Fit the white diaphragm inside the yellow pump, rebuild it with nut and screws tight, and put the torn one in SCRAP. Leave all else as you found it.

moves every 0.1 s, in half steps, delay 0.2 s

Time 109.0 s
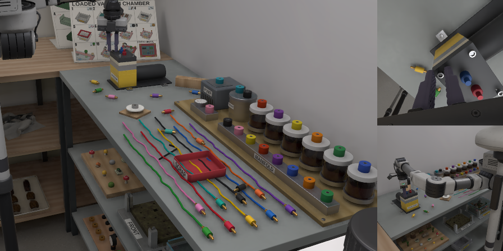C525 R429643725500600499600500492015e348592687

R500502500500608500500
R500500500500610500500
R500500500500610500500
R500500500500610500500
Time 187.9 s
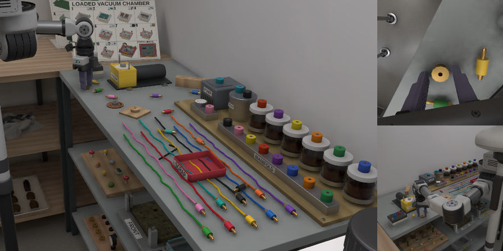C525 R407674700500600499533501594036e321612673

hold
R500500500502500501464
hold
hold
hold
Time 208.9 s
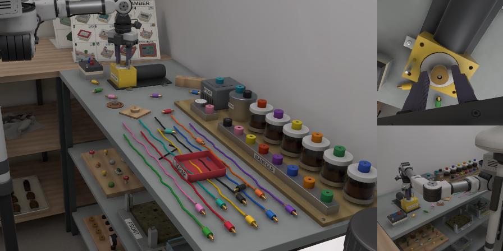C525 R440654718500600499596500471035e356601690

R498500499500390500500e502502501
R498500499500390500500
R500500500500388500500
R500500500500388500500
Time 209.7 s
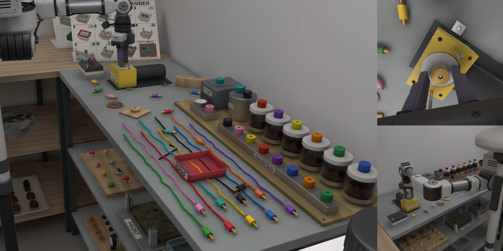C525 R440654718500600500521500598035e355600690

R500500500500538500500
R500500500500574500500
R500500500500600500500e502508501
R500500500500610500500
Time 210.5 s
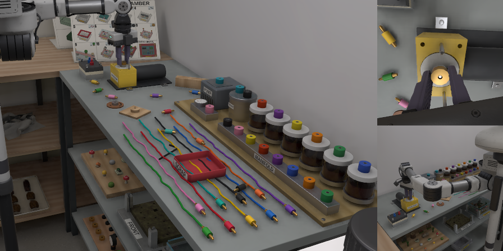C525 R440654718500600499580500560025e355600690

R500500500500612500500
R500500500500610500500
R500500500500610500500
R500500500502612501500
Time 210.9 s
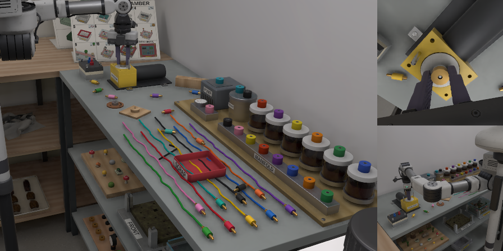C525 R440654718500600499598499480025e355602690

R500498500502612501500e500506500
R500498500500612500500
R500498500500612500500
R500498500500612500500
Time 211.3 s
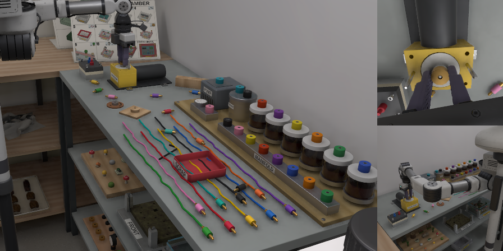C525 R440654718500600499552499414025e356602690

R500498500501612498500
R500498500501612498500
R500498500501610498500
R500498500501610498500
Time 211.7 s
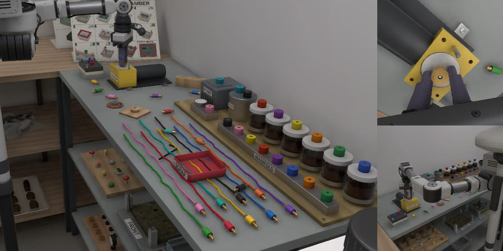C525 R440654718500600499471499404025e356602690

R500498500500614500500e502510501
R500498500500616500500
R501498498500616500500
R500500500500614500500
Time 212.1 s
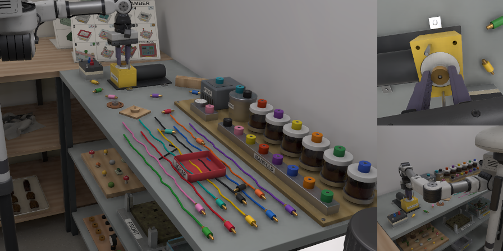C525 R440654718500600499411500455026e356603690

R500500500500608500500
R500500500500570500500
R501500498500530500500
hold
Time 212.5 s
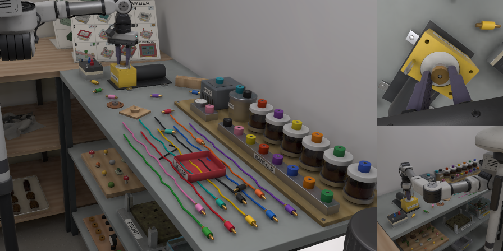C525 R440654718500600499406500533027e356603690

hold
R500500500500542500500
R500500500500576500500
R500500500500558500500
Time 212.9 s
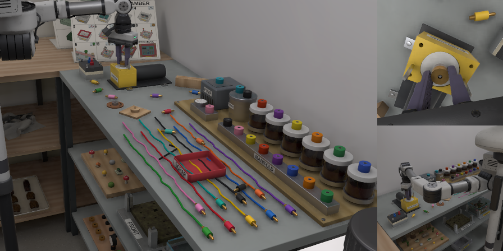C525 R440654718500600499410500544025e356603690

hold
R500500500500508500500
hold
R500500500500506500511
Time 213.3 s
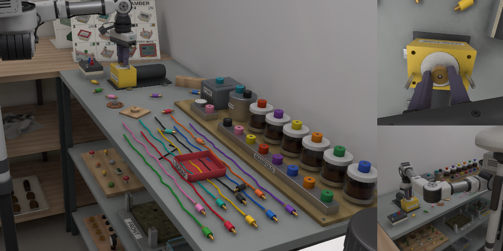C525 R440654718500600499429500571024e356603690

hold
R500498500
hold
hold
hold
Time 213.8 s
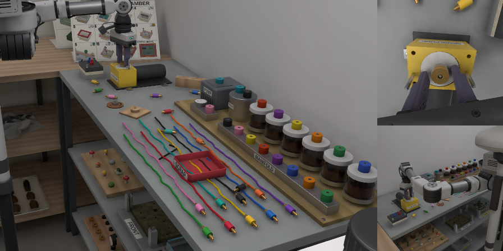C525 R440654718500600499431500572035e356603690

R500484500
R498466499500498500500
R494448503500488500500
R485440508500476500540
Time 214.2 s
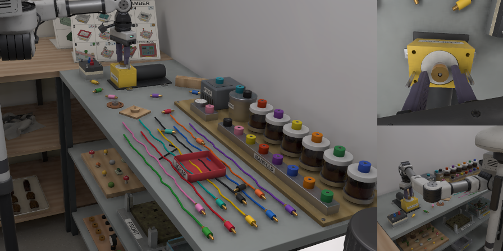C525 R440651718500600499431501573035e356602690

R467450516500468500540e479484493
R449468528500466500540e469492491
R438488533500464500540
R433496537500464500540
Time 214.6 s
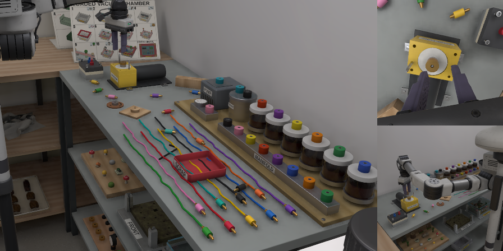C525 R435640721500600500419500559035e353597689

R431498537500464500538
R431502537500464500500
R431508537499464502500
R437516535499464502500
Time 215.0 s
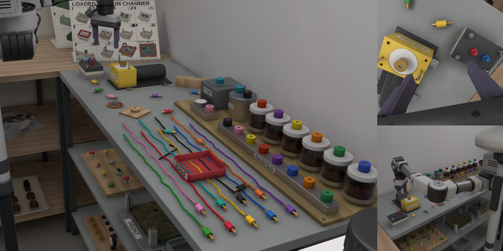C525 R420639729500600500406500535088e344596686

R447534529500464500500
R459552522500464500500
R476554512500470500500
R491542504500472500500
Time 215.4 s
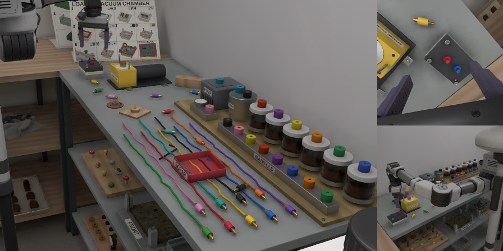C525 R408645735500600499400500508090e337598683

R497524501502444501500
R500508500502416501500
R500502500500438500500
hold
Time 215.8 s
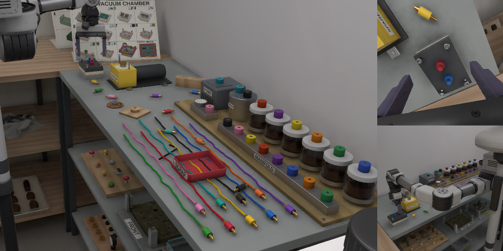C525 R405652737500600500404500472090e335602683

hold
hold
R497510505
R494520512
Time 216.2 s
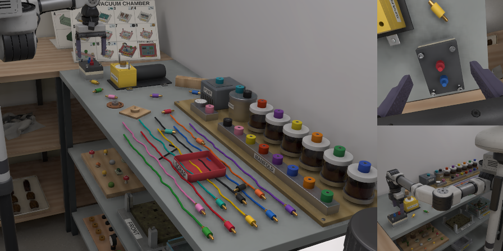C525 R405653737500600499411500454090e335602683

R492532516
R493540517
R495544513
R497546505
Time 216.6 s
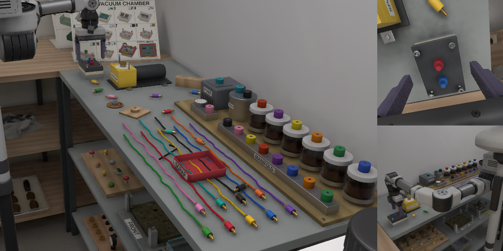C525 R404658739500600499411500455090e335604683

R500548500
R500548500
R500540500e501526498
R500530500
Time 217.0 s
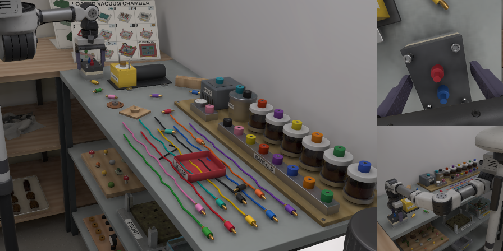C525 R404668740500600499411500455090e336609683

R498516499
hold
hold
R500500500500500500460
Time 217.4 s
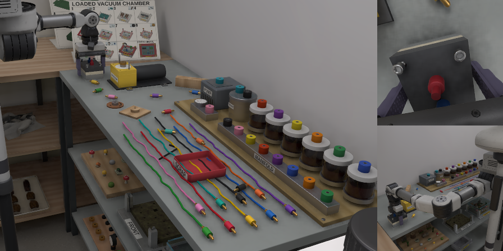C525 R404673740500600499411500455090e336613682

R502500501500500500460
R500500500500500500460
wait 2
R500500500500500500460
R500500500500500500490
R500500500500500500490
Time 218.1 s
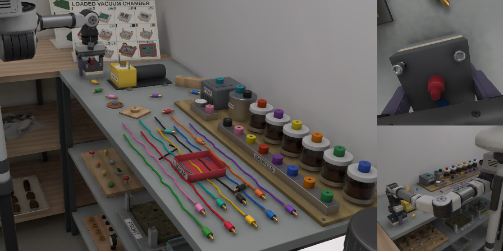C525 R404673740500600499411500455074e336613682

R500500500500500500490
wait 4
R502482501
R502462501
R500426500
R500396500
R500382500
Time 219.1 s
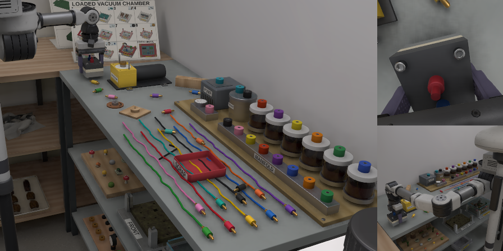C525 R404669740500600499411500455074e336611683

R503386499
R513400493
R529418483
R552446469
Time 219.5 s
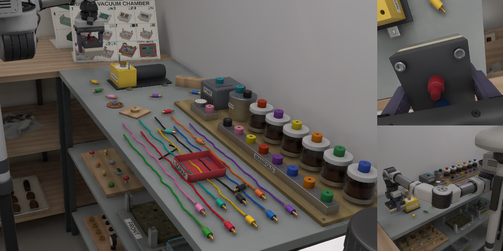C525 R404646740500600499411500455074e336600683

R572472456
R586488448e539500516
R590492443
R590494443
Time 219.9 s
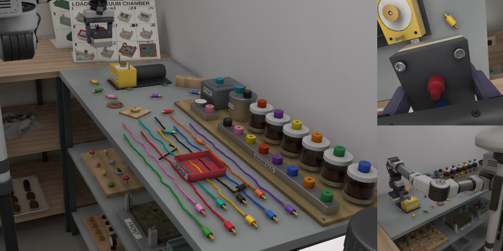C525 R417637733500600499411499455074e341594685

R586496448
R567506458
R544516471
R522522484
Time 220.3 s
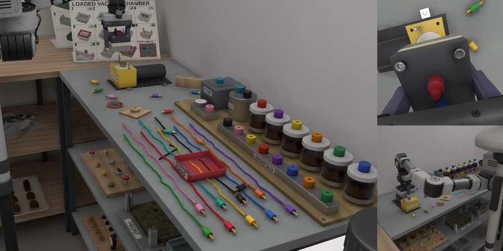C525 R436637721500600499411499455074e352594689

R507522495
R500512500
hold
hold
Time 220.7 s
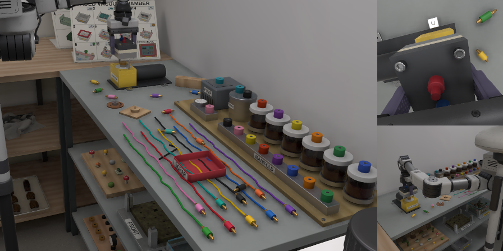C525 R440643718500600499411499455074e356596690

hold
hold
R498492499
hold
R498492499
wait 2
R500498500
R500504500
R498508499
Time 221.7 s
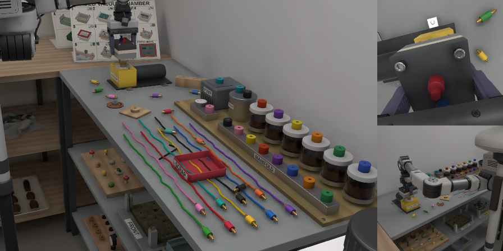C525 R440643718500600499411499455074e356596690

R498510499
R498512499
R500516500
R500518500
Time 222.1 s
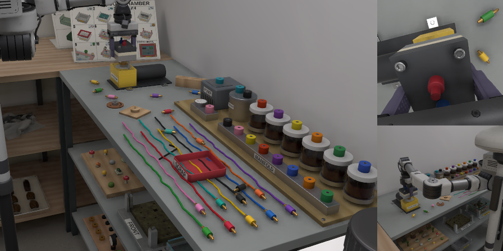C525 R440646718500600499411500455074e356597690

R500516500
R498514499
R498514499
R498512499
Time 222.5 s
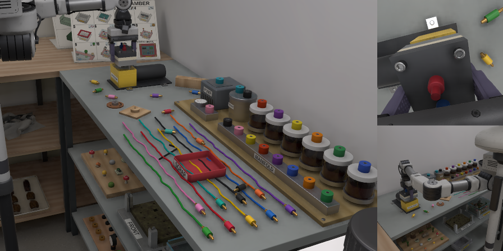C525 R440651718500600499411499455074e356600690

R500508500
hold
R498496499
hold
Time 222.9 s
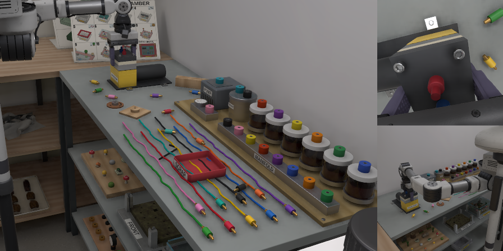C525 R440654718500600499411500455074e355602690

hold
R500498500500500500516
hold
hold
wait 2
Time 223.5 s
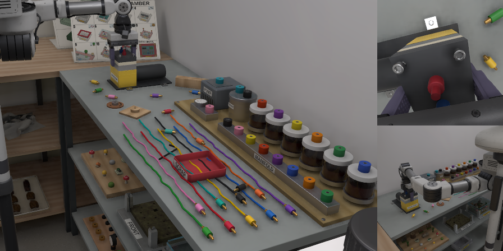C525 R440655718500600499411500454074e355602690

hold
hold
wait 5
R500484500
R500464500
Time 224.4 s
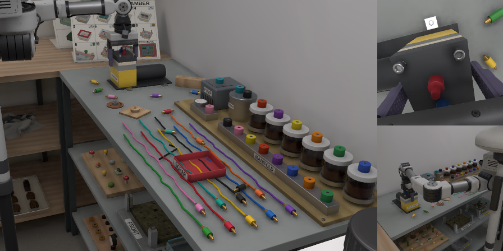C525 R440655718500600499411500455090e355602690

R500440500
R501426498500498500460
R501434498500490500460
R500454496500482500460
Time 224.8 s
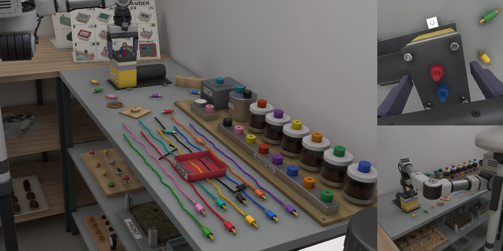C525 R440645718500600499411500454090e356598690

R498474486500474500500
R497486476500466500460
R496496469500464500460
R497502467498464499466
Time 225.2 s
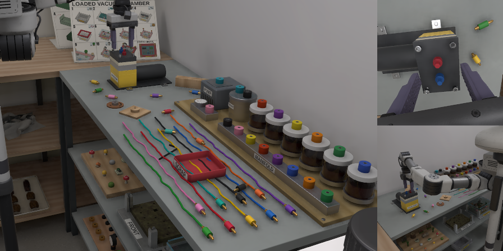C525 R440636716500600500419500441055e356592689

R500504466498464499500
R499504468500464500500
R498510474500468500500
R498516483500466500500e496508500
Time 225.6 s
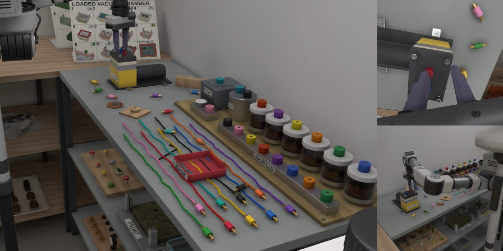C525 R439637708500600499441500419018e353591688

R499514493500440500500e496506500
R499508497500410500500
R500504500498396499500
R500502500498390499500
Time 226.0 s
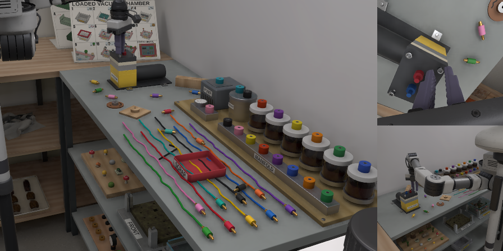C525 R439639706500600500473500404015e352591688

R500502500500388500500
R500504500500390500500
R500504500500390500500
R500504500500388500500
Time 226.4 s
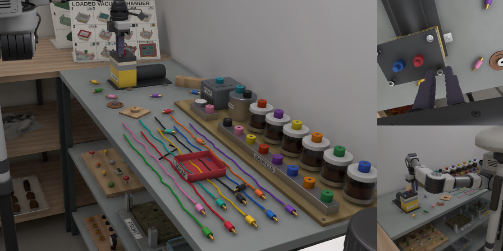C525 R439640706500600499552499415015e351588688

R500504500500388500500
R499504502500388500500
R499504502498388499500
R500502500498390499500
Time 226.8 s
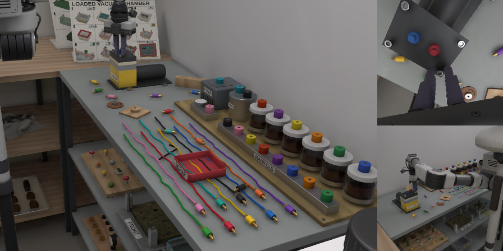C525 R439641706500600500598500481015e351583687

R500504500500390500500
R500504500500388500500
R500504500500390500500
R500502500500402500500
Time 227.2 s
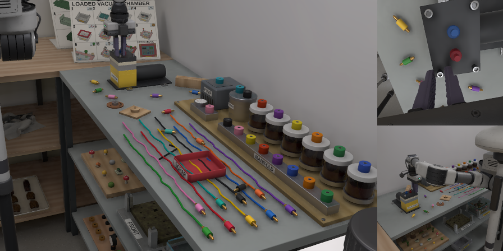C525 R439642706500600499580500560015e352578685

R500502500500440500500
R500500500500478500500
hold
hold
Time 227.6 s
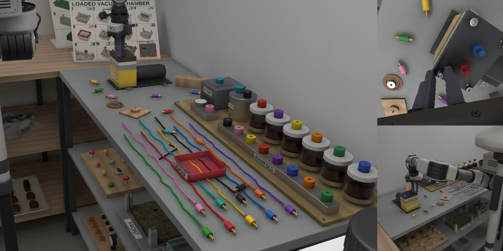C525 R439642706500600500534500594015e352573684

R500500500500500500484
hold
hold
hold
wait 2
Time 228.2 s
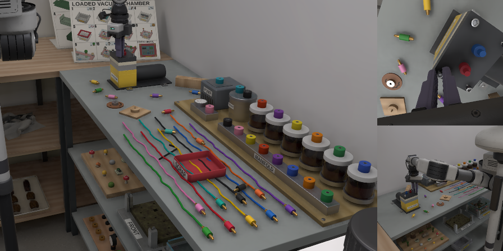C525 R439642706500600499533501594009e353573684

R500500500500506500500e498510504
R500500500500532500500
R500500500500560500500
R500500500500586500500
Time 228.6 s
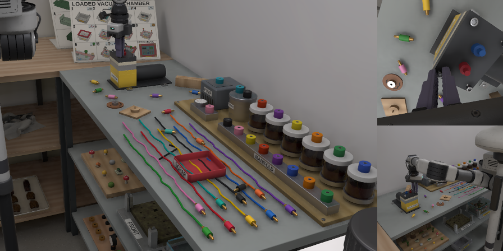C525 R439642706500600499538501593008e352574684

R500500500500602500500
R500500500500610500500
R500500500500612500500
R500500500500612500500
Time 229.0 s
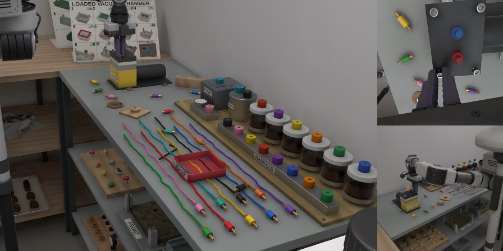C525 R439642706500600499587500549008e352578685

R500500500500612500500e501530507
R500500500500610500500
R500502500500610500500
R500502500500612500500
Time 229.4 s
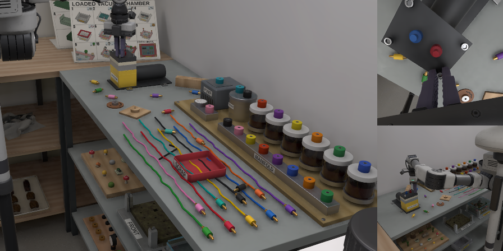C525 R439642706500600499595500468008e351584687

R500502500500612500500
R500502500501612498500
R498502499501612498500
R498502499500610500500
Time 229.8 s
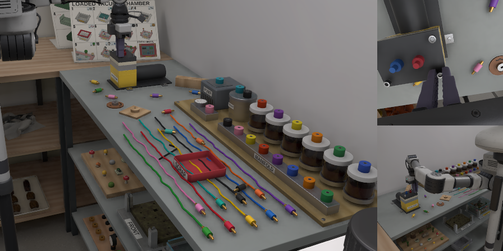C525 R439642706500600499540499408008e352588688

R500502500500610500500
R500502500500612500500e503520504
R500502500502612501500
R500502500500612500500
